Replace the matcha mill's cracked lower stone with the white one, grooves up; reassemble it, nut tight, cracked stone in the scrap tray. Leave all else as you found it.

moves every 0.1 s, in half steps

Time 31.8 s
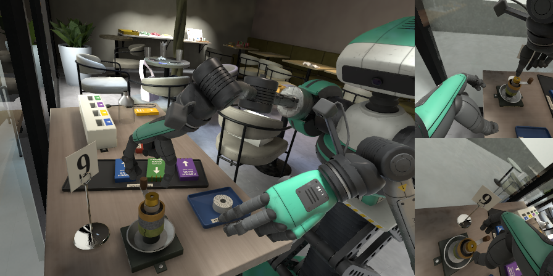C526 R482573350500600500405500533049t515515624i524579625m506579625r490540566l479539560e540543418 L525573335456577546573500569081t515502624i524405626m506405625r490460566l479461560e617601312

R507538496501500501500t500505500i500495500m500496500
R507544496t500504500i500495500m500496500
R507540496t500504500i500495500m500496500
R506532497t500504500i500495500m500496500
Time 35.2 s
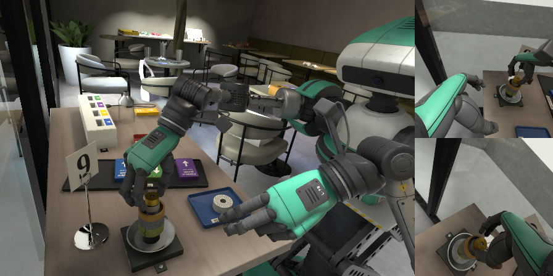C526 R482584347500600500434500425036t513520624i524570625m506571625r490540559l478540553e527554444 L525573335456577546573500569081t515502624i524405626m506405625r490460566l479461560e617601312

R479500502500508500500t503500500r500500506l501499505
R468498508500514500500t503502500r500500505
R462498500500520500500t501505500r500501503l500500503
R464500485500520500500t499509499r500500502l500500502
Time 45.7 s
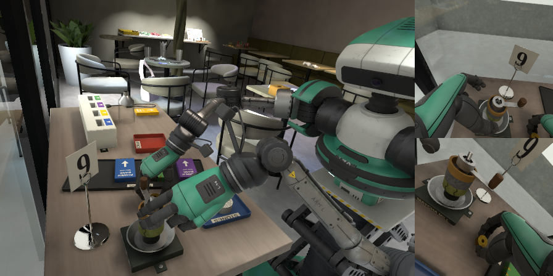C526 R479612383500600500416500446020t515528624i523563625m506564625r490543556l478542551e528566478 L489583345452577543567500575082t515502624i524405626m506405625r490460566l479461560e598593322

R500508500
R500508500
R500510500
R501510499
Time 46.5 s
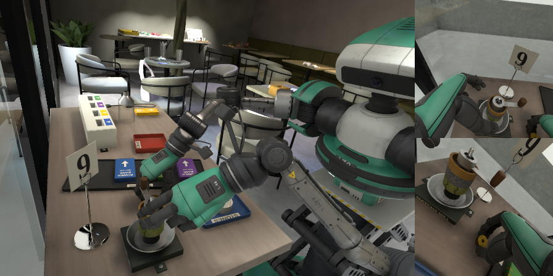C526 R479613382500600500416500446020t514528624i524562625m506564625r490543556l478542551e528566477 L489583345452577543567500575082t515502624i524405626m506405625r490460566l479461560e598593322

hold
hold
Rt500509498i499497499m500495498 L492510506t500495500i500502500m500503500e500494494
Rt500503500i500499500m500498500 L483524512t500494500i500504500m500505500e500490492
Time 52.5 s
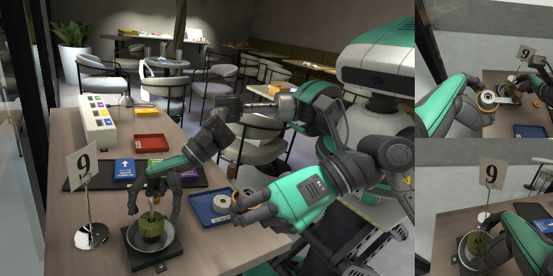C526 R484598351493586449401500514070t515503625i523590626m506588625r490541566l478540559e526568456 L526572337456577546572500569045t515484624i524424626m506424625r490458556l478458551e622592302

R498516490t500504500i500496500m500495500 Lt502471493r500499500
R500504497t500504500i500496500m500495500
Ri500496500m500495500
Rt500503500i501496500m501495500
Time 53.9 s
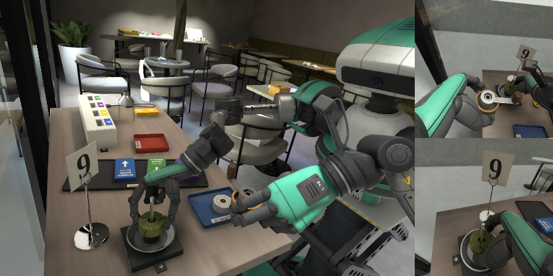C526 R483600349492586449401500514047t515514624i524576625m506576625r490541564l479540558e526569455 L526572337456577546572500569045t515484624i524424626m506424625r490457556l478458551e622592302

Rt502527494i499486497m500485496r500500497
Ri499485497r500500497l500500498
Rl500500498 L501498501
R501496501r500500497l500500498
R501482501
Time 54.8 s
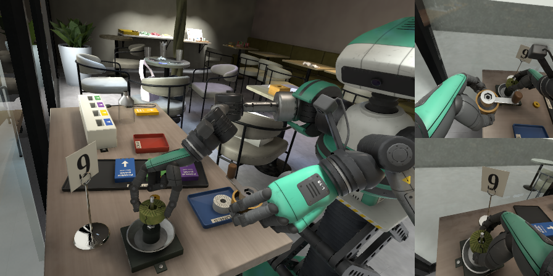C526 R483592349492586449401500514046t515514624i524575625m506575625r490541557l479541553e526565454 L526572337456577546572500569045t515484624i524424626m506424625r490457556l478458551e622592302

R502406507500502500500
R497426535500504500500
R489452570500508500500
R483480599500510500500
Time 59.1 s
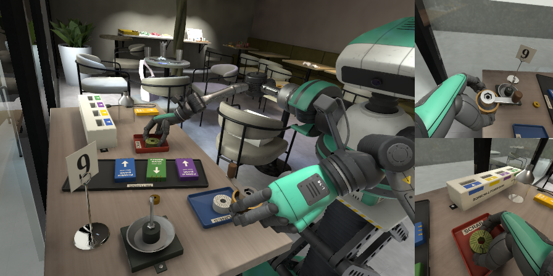C526 R461612460472586457416500554049t514512624i524576625m507576625r490543556l478541551e561558523 L526572337456577546572500569045t516484624i524424626m506424625r490457556l478458551e622592302

R501484501t500499500i500502500m500502500
R501466501500498500500t500498500i500502500m500502500
R501440501500494500500t500496500i500506500m500506500r500499501l500499501
R504422496500488500500t501492500i500511500m500511500r500497503l501498503
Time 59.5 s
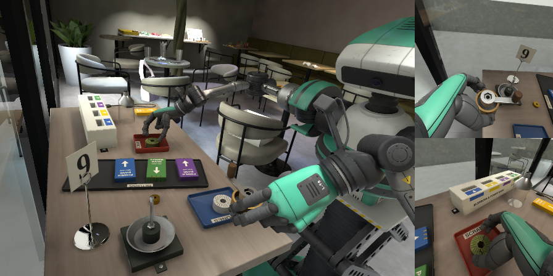C526 R461603460473586456414500551057t514509624i524581625m507581626r490542556l478541551e562557523 L526572337456577546572500569045t516484624i524424626m506424625r490457556l478458551e622592302

R515418478500478500500t501494500r500498506l501498505
R530428454500470500500t501497500r500499504
R546456428499466499500r500500503
R557482411499468499500r500500502l500500502
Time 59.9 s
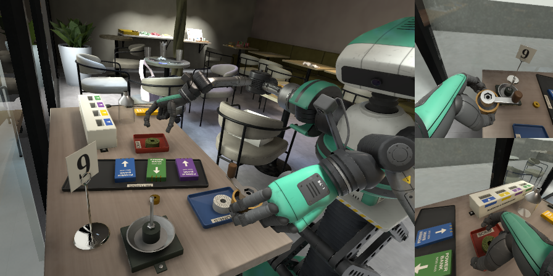C526 R468591450483586451406500533069t515505624i524588625m507589625r490540562l479539556e564556524 L526572337456577546572500569045t516484624i524424626m506424625r490457556l478458551e622592302

R563498402500468500500r500500502
R565502402500468500500i499500500r500500502l500500502
R567500404500468500500r500500502
R568498405497470500500r500500502l501500502
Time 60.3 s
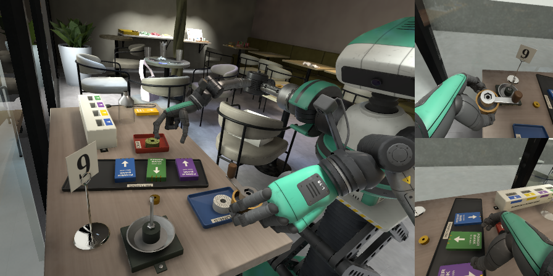C526 R482591430494586449401500512069t515505624i523589625m507589625r490540564l478539558e561557522 L526572337456577546572500569045t516484624i524424626m506424625r490457556l478458551e622592302

R570500406499470499500r500500502
R574500408499468499500
R576500409500468500500
R577500413500468500500e465508475
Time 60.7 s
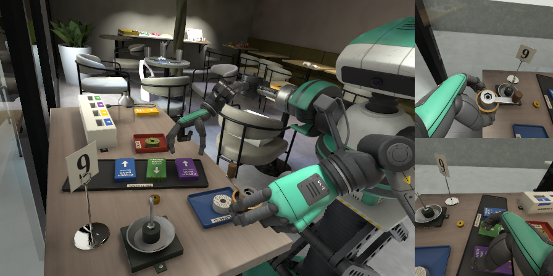C526 R496591414504585448400500493069t515505624i523589625m507589625r490540566l479539559e555560519 L526572337456577546572500569045t516484624i524424626m506424625r490457556l478458551e622592302

R579500415500470500500e462504470
R581498415499470501500
R583502416499470499500
R579506420499470499500
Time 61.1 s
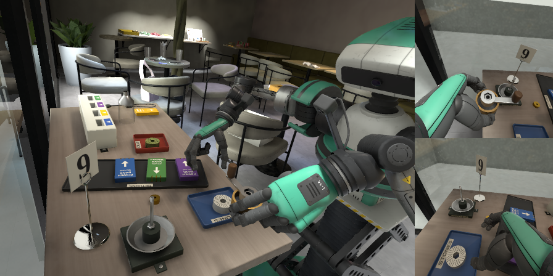C526 R515592394516585450405500469069t515505624i523589625m507589625r490540566l479539559e547561512 L526572337456577546572500569045t516484624i524424626m506424625r490457556l478458551e622592302

R564524436500476500500 Lt502470493
R546542455500482500500
R525544477
R508536491
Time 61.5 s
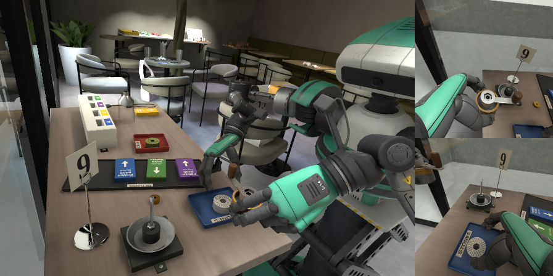C526 R523599386521585452409500459069t515505624i523589625m507589625r490540566l479539559e542565506 L526572337456577546572500569045t515484624i524424626m506423625r490457556l478458551e622592302

R501520499
hold
R501500501
R501500501500498500500
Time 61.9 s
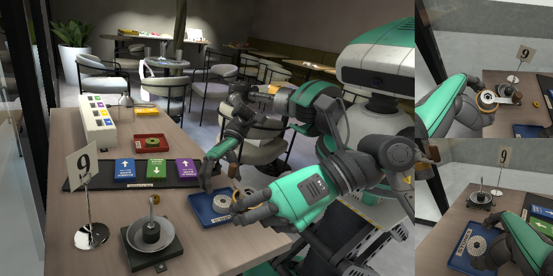C526 R524601386521585452409500460069t515505624i523589625m507589625r490540566l479539559e542566506 L526572337456577546572500569045t515484624i524424626m506423625r490457556l478458551e622592302

hold
R500498500500500500500
hold
hold
R501510496
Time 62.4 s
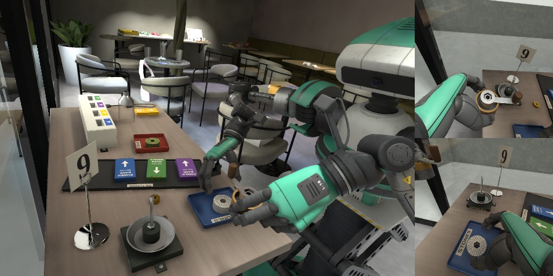C526 R524601386522585452409500459069t515505624i523589625m507589625r490540566l479539559e542566506 L526572337456577546572500569045t515484624i524424626m506423625r490457556l478458551e622592302

R504522493
R505534489
R505540489
R503536491
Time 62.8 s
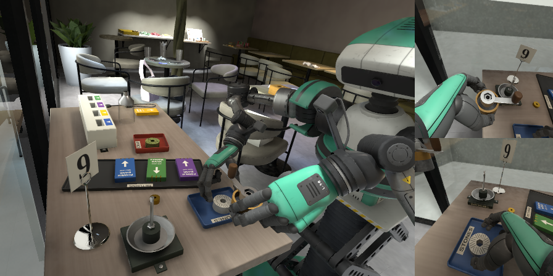C526 R524607384522585452409500459069t515505624i523589625m507589625r490540566l479539559e541568504 L526572337456577546572500569045t515484624i524424626m506423625r490457556l478458551e622592302

R501526496
R501514499
hold
hold
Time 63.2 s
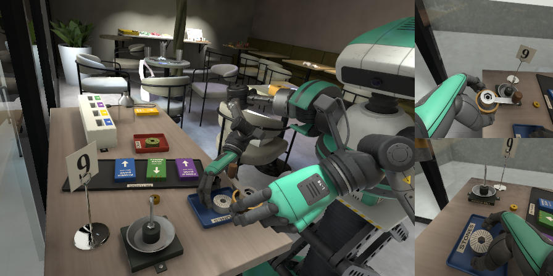C526 R525611383522585452409500459069t515505624i523589625m507589625r490540566l479539559e541570503 L526572337456577546572500569045t515484624i524424626m506423625r490457556l478458551e622592302

hold
Rt500506500i500495500m500495500 Lt504470493
hold
Ri500495500m500495500
Rt500505500i500495500m500495500
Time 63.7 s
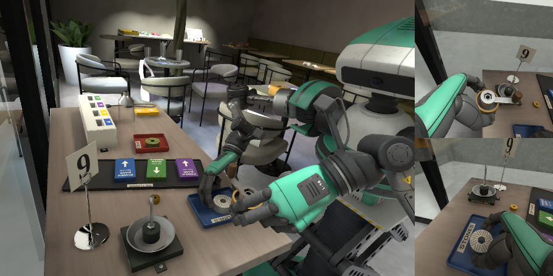C526 R525611384522585452409500459060t515509624i523584625m507585626r490540566l479539559e541570503 L526572337456577546572500569045t515484624i524424626m506424625r490457556l478458551e622592302

Rt500504500i500495500m500495500
Rt500504500i500495500m500495500
Rt500504500i500495500m500495500
Rt500504500i500495500m500494500
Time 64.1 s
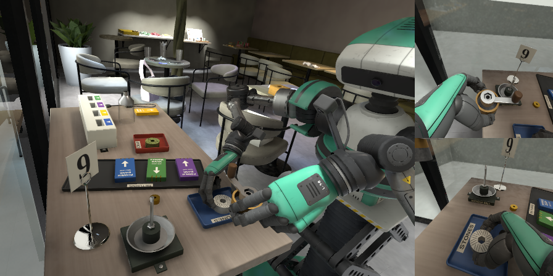C526 R525611384522585452409500459050t515513624i523578625m507579626r490540566l479539559e541570503 L526572337456577546572500569045t515484624i524424626m506424625r490457556l478458551e622592302

Rt500501500i501500500m500499500
Rt500511499i500496500m499496499r500500499l500500499
Rt501521497i499492499m499492497r500500497l500500497
R500496500t502527494i499488498m499488496
R500482500i499488498r500500497
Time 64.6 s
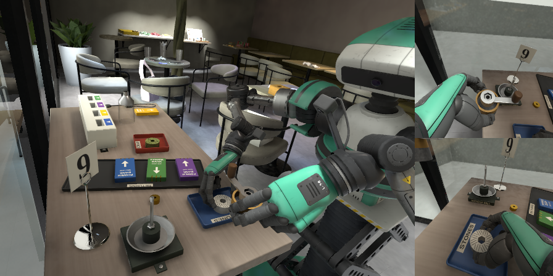C526 R525611384522585452409500459047t515516624i524577625m506577625r490540563l479539557e541570503 L526572337456577546572500569045t515484624i524424626m506424625r490457556l478458551e622592302

R497464497t502527494i499485497m500486496r500500497l501501498
R484442485500502500500l501501498
R467428471500506500500r500500497l501501498
R454420462500508500500l500500498e466480451
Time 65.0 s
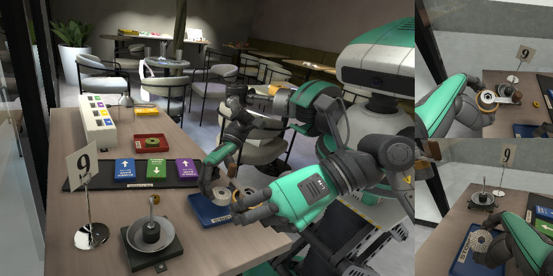C526 R521601381521585452408500461046t515516624i524577625m506577625r490540560l479540555e538568500 L526572337456577546572500569045t515484624i524424626m506424625r490457556l478458551e622592302

R448416456500510500500r500501497l500500498
R447414455500510500500
R445418453499510501500r500501498l500501498
R439426451499510501500
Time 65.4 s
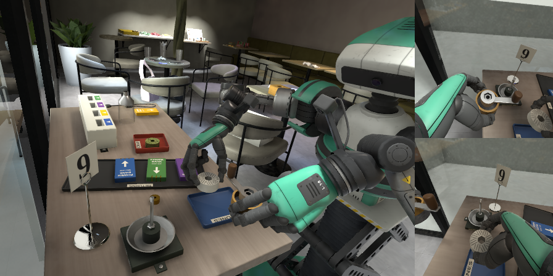C526 R511586373518585451406501466046t515516624i524577625m506577625r490541558l479540553e531563488 L526572337456577546572500569045t515484624i524424626m506424625r490457556l478458551e622592302

R435436446499512501500
R426454441500512500500r499501499l500501499
R422472437500512500500
R424492438499510501500
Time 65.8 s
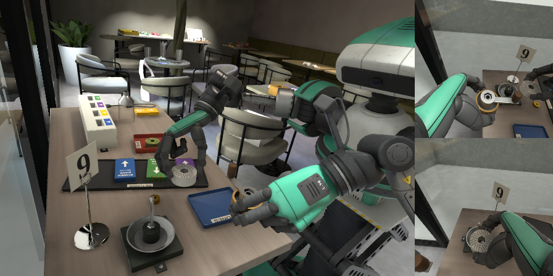C526 R495575359514585450403501474046t515516624i524577625m506577625r490542556l478542551e526560471 L526572337456577546572500569045t515484624i524424626m506424625r490457556l478458551e622592302

R432504446499508501500
R448506459499508501500
R464504471
R483502486
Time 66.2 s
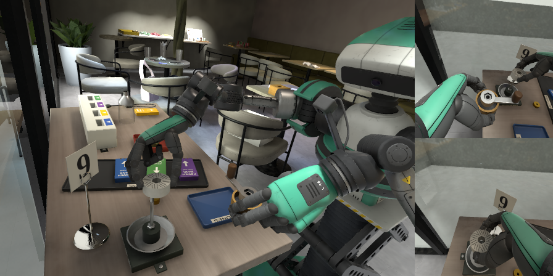C526 R484576350512585449402501479046t515516624i524577625m506577625r490542556l478542551e525559460 L526572337456577546572500569045t515484624i524424626m506424625r490457556l478458551e622592302

R494502497
hold
hold
hold
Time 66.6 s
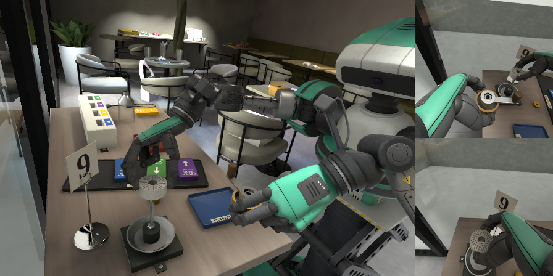C526 R483576349511585449402500479046t515516624i524577625m506577625r490542556l478542551e525559459 L526572337456577546572500569045t515484624i524424626m506424625r490457556l478458551e622592302

hold
R500512500
R500528500
R499548501
R499562501
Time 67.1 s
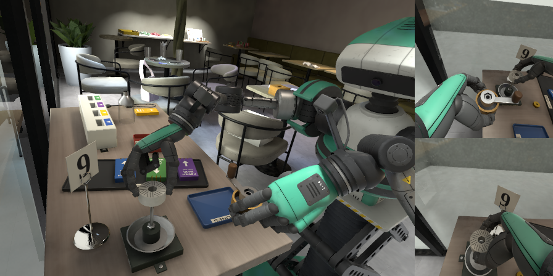C526 R483581349511585449402500479046t515516624i524577625m506577625r490542556l478542551e525562460 L526572337456577546572500569045t515484624i524424626m506424625r490457556l478458551e622592302

R501572501
R501568501
R501552501
R500536500
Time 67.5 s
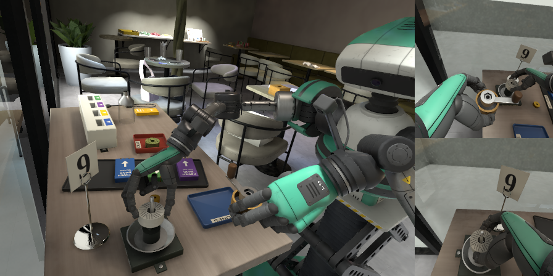C526 R483594349511585449402500479046t515516624i524577625m506577625r490542556l478542551e526567462 L526572337456577546572500569045t515484624i524424626m506424625r490457556l478458551e622592302

R501518501
R501506501
hold
hold
R500500500t502525495i498487498m500488497r500501499
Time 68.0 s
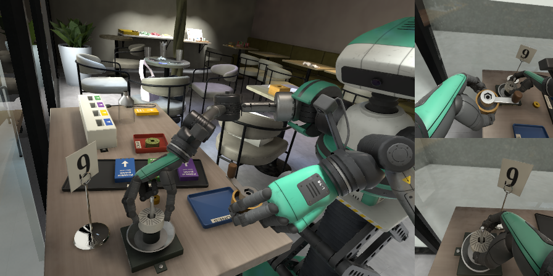C526 R483597349511585448402500479046t515516624i524577625m506577625r490542556l478542551e526568462 L526572337456577546572500569045t515484624i524424626m506424625r490457556l478458551e622592302

R500504500t502523495
R500506500t502522496i498488498m500489498
R501508501
R501508501t501521496i499489498m500490498
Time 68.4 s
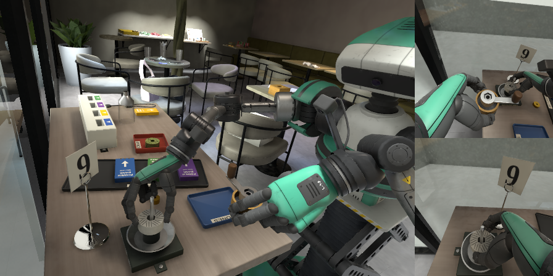C526 R483598349511585449402500479046t515515624i523577625m506577625r490543555l478542551e526569462 L526572337456577546572500569045t515484624i524424626m506424625r490457556l478458551e622592302

R501510501
R500508500 Lt502470492
R500508500
R500508500501500501500
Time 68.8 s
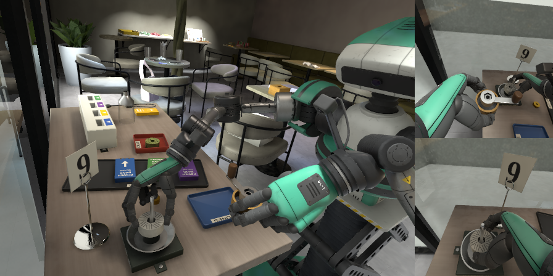C526 R483600349511585448402500479046t515515624i523577625m506577626r490543555l478542551e526570462 L526572337456577546572500569045t515484624i524424626m506423625r490457556l478458551e622592302

hold
R500498500500500500500
hold
hold
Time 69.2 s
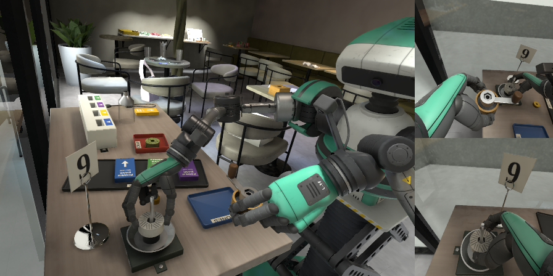C526 R483600349511585448402500479046t516515624i523577625m506577626r490543555l478542551e526570462 L526572337456577546572500569045t515484624i524423626m506423626r490457556l478458551e622592302

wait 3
Rt500511499i499494499m500495499
Rt500501500i500499500m500499500
Rt500499500i500501500m500501500
R500496503t500499500i500502500m500502500
R500486508t500499500i500502500m500503500
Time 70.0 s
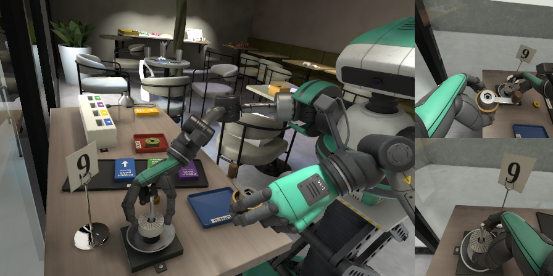C526 R483600349511585448402500479050t516513624i523578625m506578626r490543555l478542551e526570462 L526572337456577546572500569045t515484624i524423626m506423626r490457556l478458551e622592302

R498472517501498501500t500498500i500503500m500503500 L499498501
R495462531506494503500t500494500i500507500m500507500r500499502l500499501 L487498505t504471492
R493462543511486505500t500495500i500506500r500498506l501498505 L471498511500498500500
R490468551519480509500t500497500r500499505l500499504 L447500518500496500500
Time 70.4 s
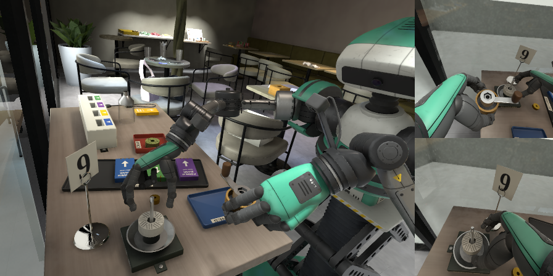C526 R482593356511588454404498473062t515508625i523585625m506585626r490541559l478540554e526566466 L522572338456577546572499570045t515484624i524423626m506423626r490457556l478458551e620592303

R489478553524474512500r500499507l501498504 L426502526499496501500
R491490553526472514500l501499504 L412502529499496501500
R493500551526472514500r500499504l501499504 L406502529499494501500
R497512550526472514500r500500502 L403500532497494500500
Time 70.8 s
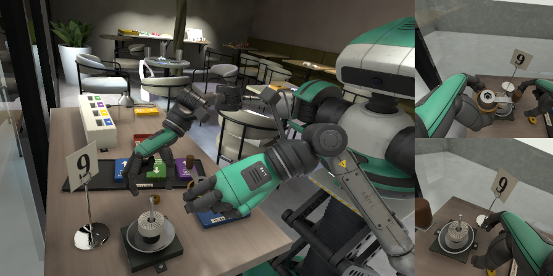C526 R479592368509596472411495454063t515507624i523585625m506586626r490540565l479539558e526563472 L504573344454577544569500572045t515484624i524423626m506423626r490457556l478458551e607589310

R497522550529472513500 L403500532497494500500
R500528547529472513500r500500501l500500501 L410500531499494501500
R500528547526472514500 L420502526500494503500
R501526542522474512500 L442504520
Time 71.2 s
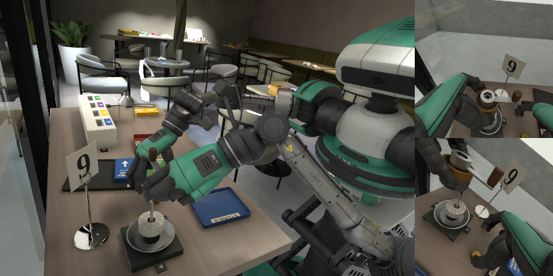C526 R479597377504599490421497439063t515507624i523585625m506586626r490540566l479539560e527562476 L488574349453578542567500574045t516484624i524423626m506423626r490457556l478458551e594583320

R501524537519478509500 L464506512499496501500
R501524523513486507500 L485504505
R502524513507492504500
R502516504
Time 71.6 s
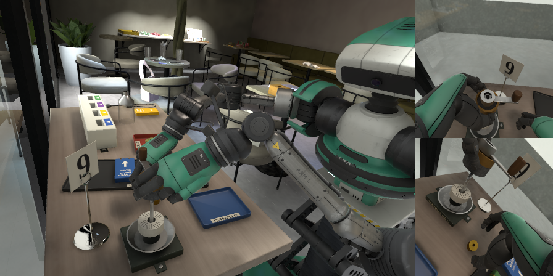C526 R479603383499600500429499430063t515507624i523585625m506586626r490540566l479539560e528563479 L483575351452578541566501575045t516484624i524423626m506423626r490457556l478458551e592581324

hold
hold
hold
R501510501t500505500i500495500m500495500 L501510501
R501524501501500499500 L501524501500500503500
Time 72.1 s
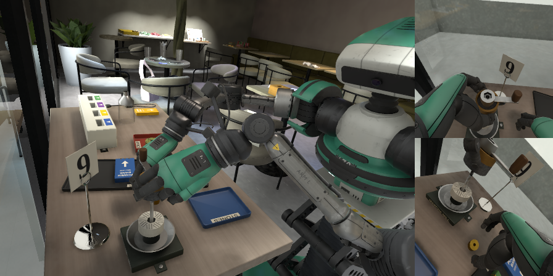C526 R478604383499600499429499430061t515508624i523584625m506585626r490540566l479539560e528563479 L483575351452578541566501575045t516484624i524423626m506423626r490457556l478458551e592582324

R500536503i500495500m500495500 L500536500e513520493
R499538501t500504500i500495500m500494500 L500544500499500501500e514520491
R500534500t499504500i500495500m500494500 L500550500
R500526500t499504500i500495500m500494500 L501552501
